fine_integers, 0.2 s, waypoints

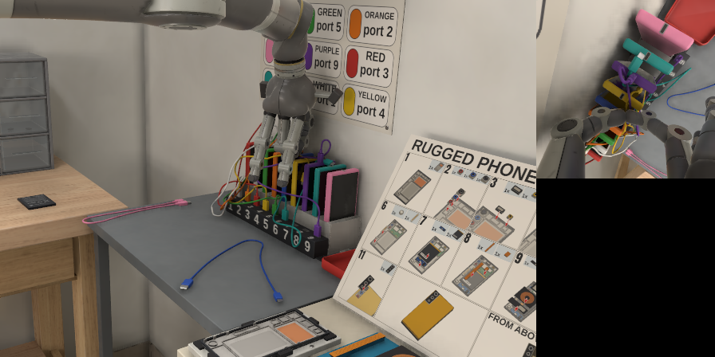R 770 -191 166, 25 4 -97, -96 -13 -26, 0, tips 0 -11 159, 30 124 157, 0 8 161, -30 124 157. Base. Camera -263 -810 473, 80 53 -29, 56 -83 4
76980,-19149,16637,-22123,19286,-2514,0,0,-1127,15863,3034,12429,15699,0,768,16145,-3034,12439,15724,0,0,0

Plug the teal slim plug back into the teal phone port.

77005,-19148,16608,-22124,19281,-2514,0,0,-1028,15763,3034,12436,15691,0,468,15945,-3034,12430,15733,-1,0,-2
